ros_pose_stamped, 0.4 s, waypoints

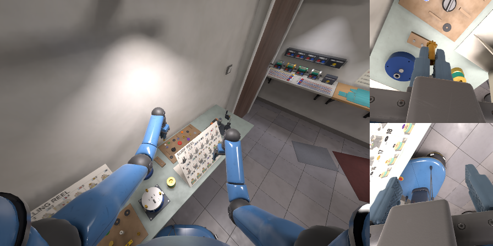R 506 -223 234, 0 0 -100, 0 -100 0, 94. L 664 169 234, 0 -1 -100, -36 -93 1, 10. Base. Camera 108 5 962, 69 1 -72, 2 -100 0
right_pose: {position: {x: 0.5063, y: -0.2226, z: 0.2344}, orientation: {x: 1.000, y: 0.000, z: 0.000, w: 0.001}}
right_gripper: {position: 0.0940}
left_pose: {position: {x: 0.6635, y: 0.1688, z: 0.2342}, orientation: {x: 0.983, y: -0.181, z: 0.003, w: 0.005}}
left_gripper: {position: 0.0103}
base: {forward: 0.0000, left: 0.0000, turn_left: 0.000}

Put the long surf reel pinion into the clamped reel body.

right_pose: {position: {x: 0.5076, y: -0.2243, z: 0.2333}, orientation: {x: 1.000, y: 0.000, z: 0.000, w: 0.000}}
left_pose: {position: {x: 0.6647, y: 0.1670, z: 0.2336}, orientation: {x: 0.983, y: -0.181, z: 0.002, w: 0.004}}
left_gripper: {position: 0.0062}
base: {forward: 0.0234, left: -0.0263, turn_left: -0.013}
